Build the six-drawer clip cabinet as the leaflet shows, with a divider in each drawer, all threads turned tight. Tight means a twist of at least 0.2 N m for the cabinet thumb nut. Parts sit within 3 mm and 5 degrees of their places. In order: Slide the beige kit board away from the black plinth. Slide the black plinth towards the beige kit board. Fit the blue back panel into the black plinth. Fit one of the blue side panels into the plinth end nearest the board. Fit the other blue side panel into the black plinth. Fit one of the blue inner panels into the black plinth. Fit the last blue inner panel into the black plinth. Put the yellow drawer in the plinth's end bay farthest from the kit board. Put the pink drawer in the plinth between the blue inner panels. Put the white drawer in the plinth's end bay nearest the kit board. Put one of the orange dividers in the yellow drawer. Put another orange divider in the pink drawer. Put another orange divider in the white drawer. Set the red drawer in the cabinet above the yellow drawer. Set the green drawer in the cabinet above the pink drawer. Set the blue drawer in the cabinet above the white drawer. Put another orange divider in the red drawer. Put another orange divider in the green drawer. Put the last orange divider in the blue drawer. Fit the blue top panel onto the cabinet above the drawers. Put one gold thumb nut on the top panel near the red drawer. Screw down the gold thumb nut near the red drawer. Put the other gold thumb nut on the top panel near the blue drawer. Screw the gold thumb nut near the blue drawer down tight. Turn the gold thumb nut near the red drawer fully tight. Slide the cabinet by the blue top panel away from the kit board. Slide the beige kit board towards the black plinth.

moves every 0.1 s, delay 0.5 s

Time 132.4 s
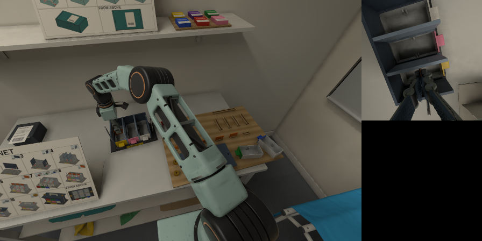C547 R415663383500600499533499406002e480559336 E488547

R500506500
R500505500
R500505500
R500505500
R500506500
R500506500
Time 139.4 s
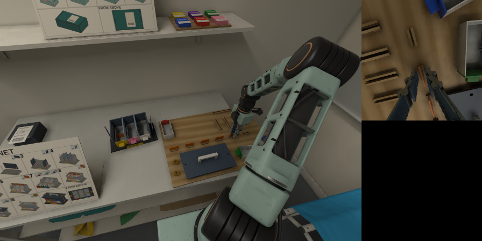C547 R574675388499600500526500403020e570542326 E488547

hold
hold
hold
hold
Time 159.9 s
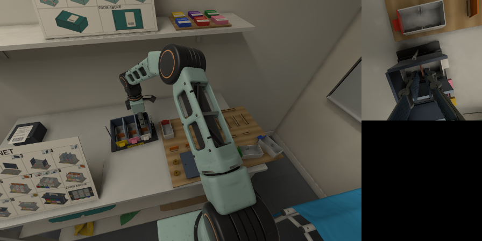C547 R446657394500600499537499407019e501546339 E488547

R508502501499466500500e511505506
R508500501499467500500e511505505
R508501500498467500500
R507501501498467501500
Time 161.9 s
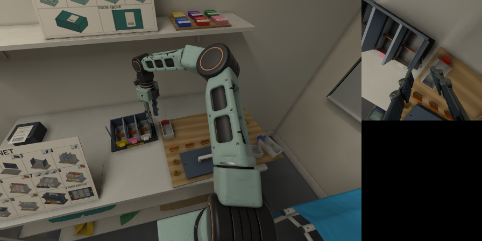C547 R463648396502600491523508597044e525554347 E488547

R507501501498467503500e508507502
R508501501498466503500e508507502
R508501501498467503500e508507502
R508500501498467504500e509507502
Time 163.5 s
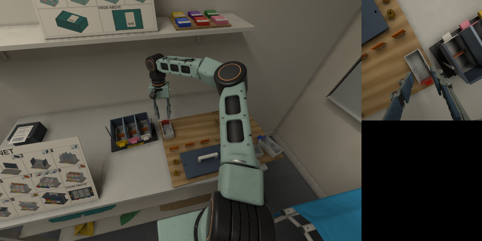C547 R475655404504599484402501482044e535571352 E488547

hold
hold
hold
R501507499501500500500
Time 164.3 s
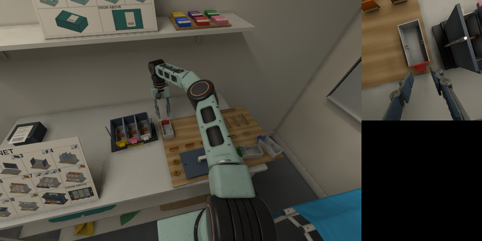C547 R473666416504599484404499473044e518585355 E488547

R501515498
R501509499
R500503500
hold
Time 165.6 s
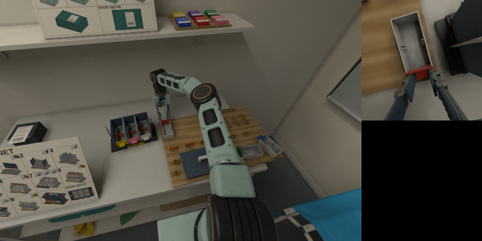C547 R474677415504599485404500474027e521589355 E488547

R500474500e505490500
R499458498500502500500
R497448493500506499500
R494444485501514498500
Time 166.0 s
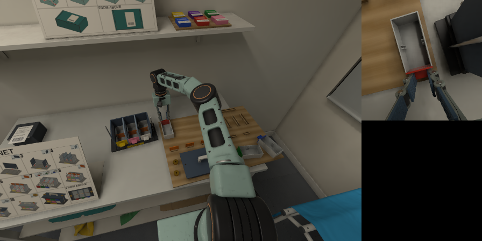C547 R474677415504599485403500474026e521589355 E488547

R490449477502522498500
R487461470503529497500e517465491
R486475467503532497500
R485484467503533498500
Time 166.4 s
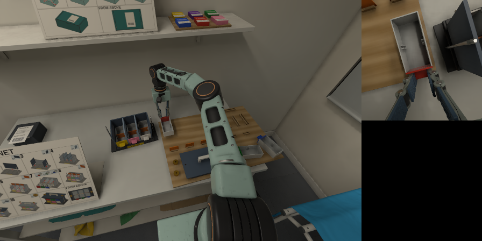C547 R473664414504599486403500476026e524580354 E488547

R485486467503533498500
R486487467502533499500
R486487467502534499500e504475488
R486487467502534499500e502475487
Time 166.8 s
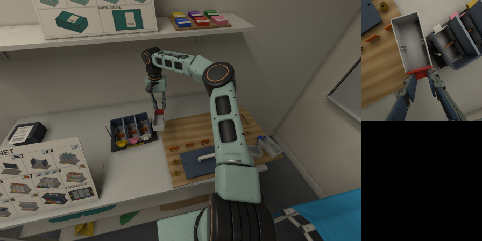C547 R469644404503599490401504512026e531563351 E488547

R485486467502534500500e498473485
R485486466502534500500e496472483
R486486467502533500500e494473482
R485487467502533501500e493473481
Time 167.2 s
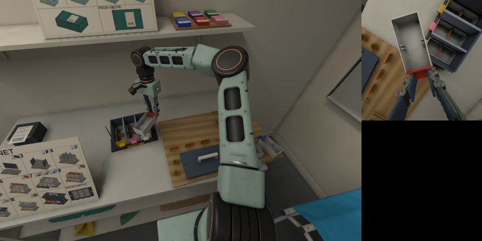C547 R462638389502600494418505557026e534551345 E488547

R485487467502533501500e492473479
R485486467502534502500
R485486467502533502500
R486487467501533502500
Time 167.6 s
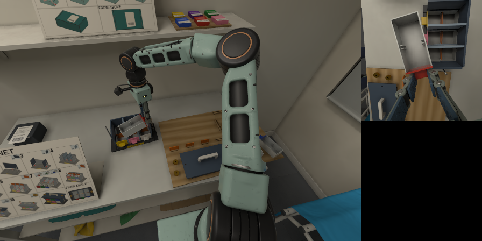C547 R456632375500600498457502590026e532538338 E488547

R486487467501534503500
R485486468502533504500e490478472
R485486467502534504500
R485490468501533504500
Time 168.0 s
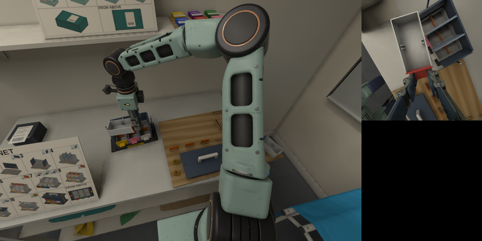C547 R450627361498600502505498600026e528526327 E488547

R485495469501533504500
R486511475501529504500
R486529483501525504500
R489540493500516503500
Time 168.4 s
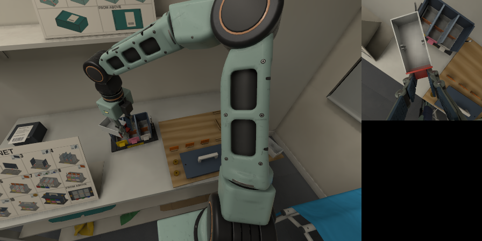C547 R442620344496600507558496581026e522516314 E488547

R493544501500508502500
R497545506e484518524
R498544508500501501500
R498544509
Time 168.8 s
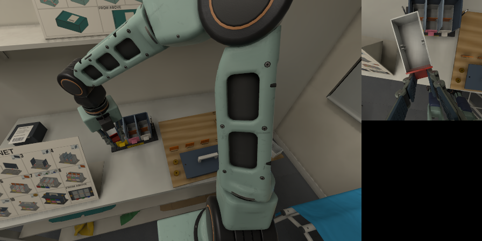C547 R436625334495599511588499548026e514512307 E488547

R497541508
R497535506
R498525505
R500514503
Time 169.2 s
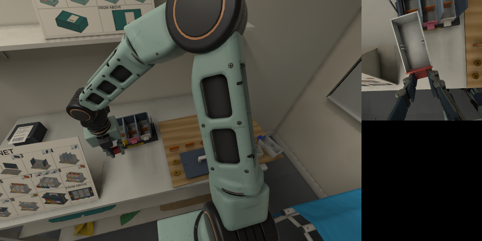C547 R434645335495599511591500541026e506520316 E488547

hold
hold
hold
hold
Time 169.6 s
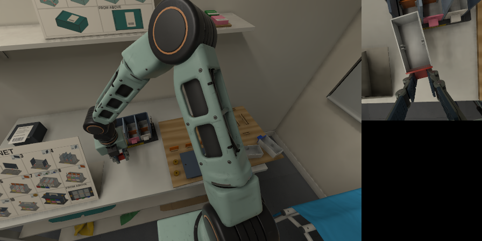C547 R433660338495599511591500541026e498527322 E488547

R500500503
R500501505
R500502506
R500501505
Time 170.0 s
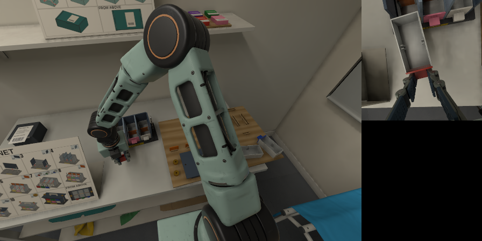C547 R433661338494599511591500541026e498528323 E488547

R500500504
R500500504
R500500504
R499500504
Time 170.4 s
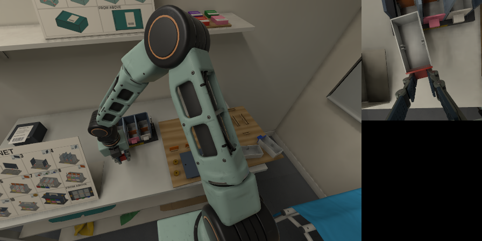C547 R433662340494599511591501541026e498529324 E488547

R497500504501501500500
R496500504501502500500
R497500503
R499500502500501500500
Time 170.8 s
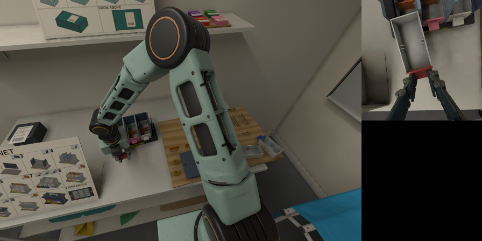C547 R433662342494599511591501541026e498529324 E488547

Re503502503
hold
hold
R493500507500503500500
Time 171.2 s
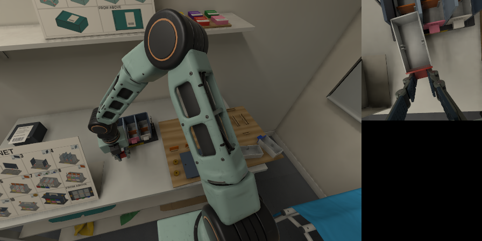C547 R432662343495599512592500540026e497530325 E488547

R486501516500506500500
R484502523500505500500
R486501528501503501500
R488501532501502501500
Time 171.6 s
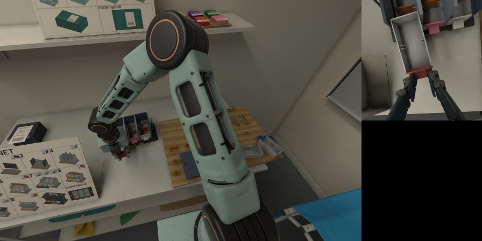C547 R431662344495599512592500539026e498531326 E488547

R489501533
R490501529
R492501523
R495501513
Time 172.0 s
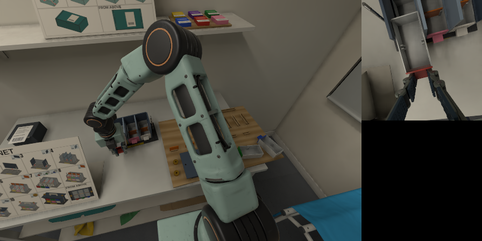C547 R426662352496599512594500533026e495536329 E488547

R499500504501500500500
R500500500
hold
R500500500500500500510
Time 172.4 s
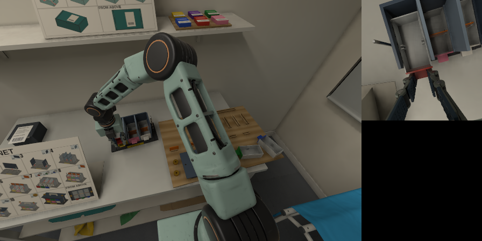C547 R421663365495599512595501532026e493543334 E488547

hold
hold
hold
hold
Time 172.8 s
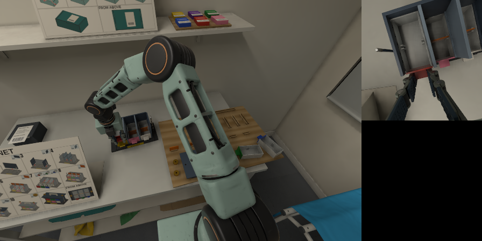C547 R421663366495599513595500532026e493543334 E488547

hold
R502491493e506493498
R506480488500500500508
R516467491500504500500
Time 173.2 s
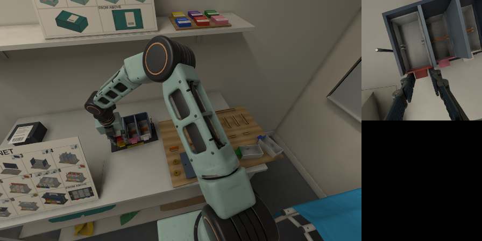C547 R421663366495599513595500532036e493543334 E488547

R527462496499509500500
R544476498498516500500
R558495498497521500500e533477488
R564504498497523500500e533480489
R565505498498523500500e529481487
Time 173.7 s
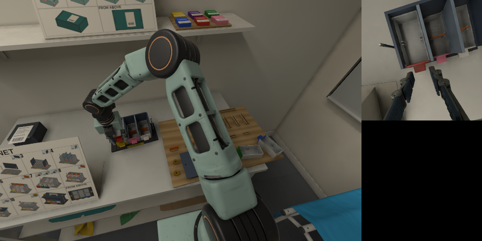C547 R424655363495599513595500530044e497536331 E488547

R565505498498523500500
R564506498498523499500
R565506498498523499500
R564505497498522499500
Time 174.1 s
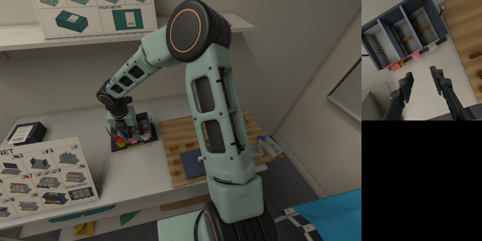C547 R447649362498599511600502502044e511525324 E488547

R565505497499523499500
R564505498499523498500e520493488
R566505498499523498500e521495490
R566505498500523498500e519496491
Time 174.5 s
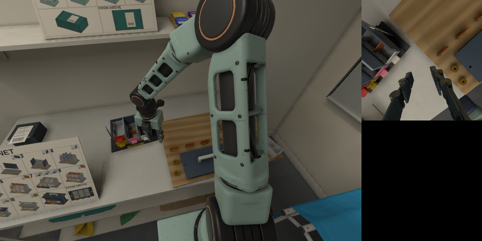C547 R475652361502600509595501468044e521518317 E488547

R563505498500522498500
R565506498500523498500
R565505498501523498500
R563505498501522498500
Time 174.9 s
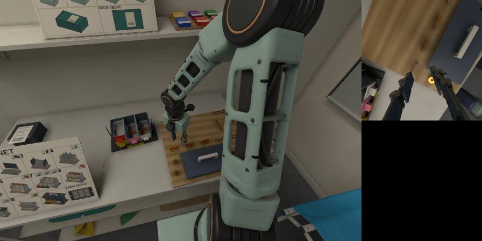C547 R503654360506600506578499437044e531514312 E488547

R565505497501523497500
R564505498501522497500e519504501
R562507498502522497500e521507503
R555510498502519498500
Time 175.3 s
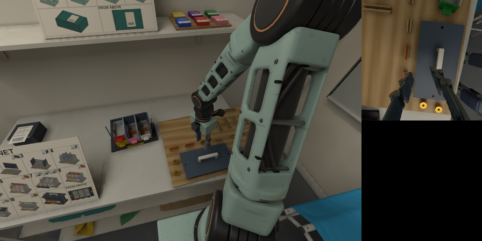C547 R535657359510599504549499413044e538513309 E488547

R536516499501513498500
R516519499500506498500
R505513500
R501504500
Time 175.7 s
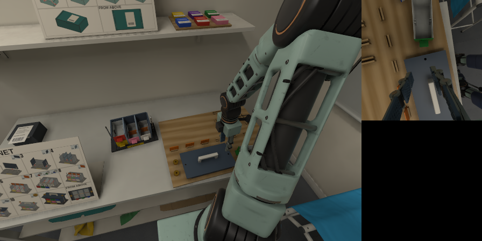C547 R559659358513599502521499402044e547515309 E488547

hold
hold
hold
hold
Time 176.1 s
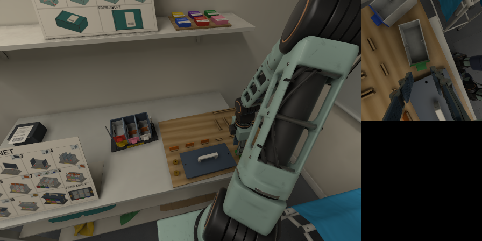C547 R569666357515599501508499400044e551520314 E488547

R501507500
R502515500
R503519500
R503519500
R503518500500501500500
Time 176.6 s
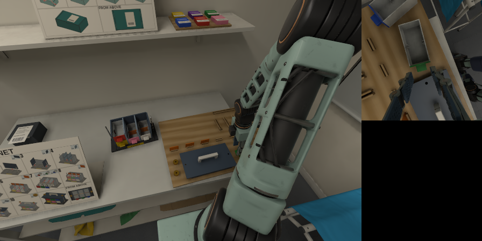C547 R569666357515599501509500400044e550520314 E488547

R502516501
R501509501
R500503500
hold
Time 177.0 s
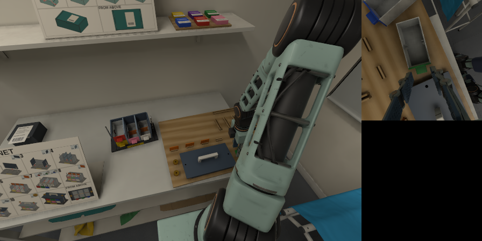C547 R570673357515599501509499400044e551524320 E488547

hold
hold
R500499500501500500460
R500500500501500500460
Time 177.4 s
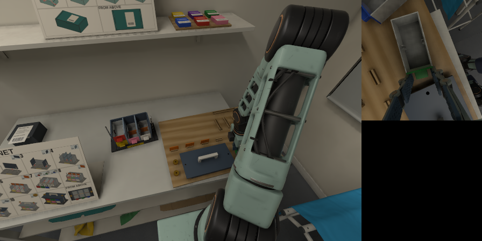C547 R571677357515599501508499400044e551527323 E488547

R500500500500500500460
R500500500499500500461
hold
hold
hold
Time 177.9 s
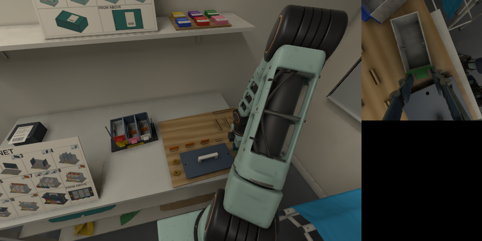C547 R571677357515599501508500400039e551527323 E488547

hold
hold
hold
R500488500
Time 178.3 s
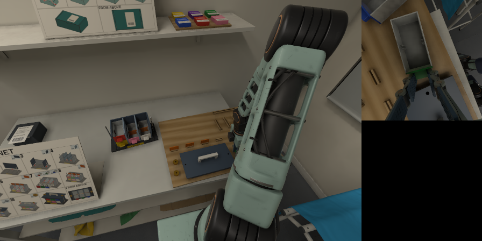C547 R571677357515599501508499400026e551527323 E488547

R498474500500499500500
R485463499500493501500
R470461497499487502500
R453472496498479502500e487480475
R440487495497473502500e485489488
R433496495498471502500e483493496
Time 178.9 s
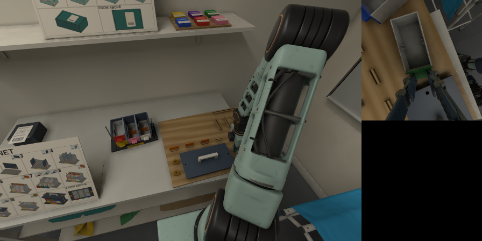C547 R570672357515599501509500400026e551523319 E488547

R432497494498470503500e482495498
R434498493498471503500e483497500
R433497493499470503500e483498501
R434497493500470502500e483499502
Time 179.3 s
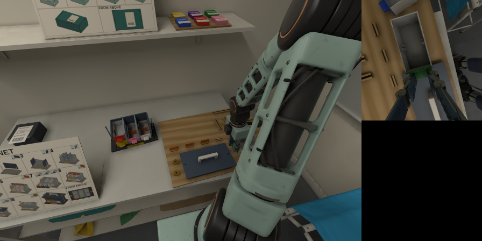C547 R552660356512599503537498407026e545515309 E488547

R434497493500471502500e483501504
R434498492500471502500e482503506
R435497491501471502500e482503508
R433496490501470502500e480504509
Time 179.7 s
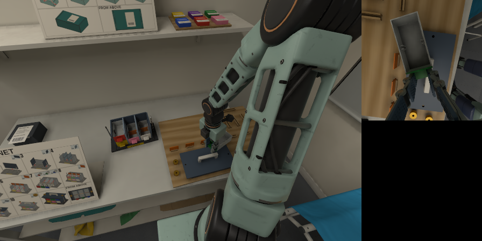C547 R526659354508600505569498428026e536513308 E488547

R435497490501470501500e479506510
R434497490502470501500e478509511
R435497490503471501500e477510512
R438498490503472501500
